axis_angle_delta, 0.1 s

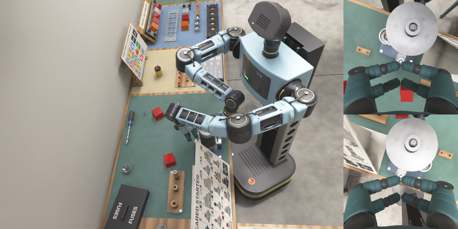R 325 40 956, 30 -6 -95, -18 -98 0, 1, tips 19 -8 109, 19 9 109, -19 9 108, -19 -8 109. L 451 -18 956, -31 5 -95, 19 98 -1, 1, tips 19 8 110, 19 -9 109, -19 -9 109, -19 8 109. Base. Camera 696 677 2124, -14 -59 -80, -89 42 -16

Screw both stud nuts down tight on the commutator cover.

right position: 0.0 0.0 0.0; rotation: -0.41 0.91 0.01 0.1; gripper: 0.0; thumb: 0.0 0.0 -0.1; index: 0.0 -0.2 0.0; middle: 0.0 -0.4 0.1; ring: 0.0 0.4 0.0
left position: 0.0 -0.1 -0.1; rotation: -0.05 0.11 -0.99 0.5; gripper: 0.0; thumb: 0.0 -0.1 -0.1; index: 0.0 0.2 0.0; middle: 0.0 0.2 0.0; ring: 0.0 -0.2 0.0
base: 0.0 0.0 0.0
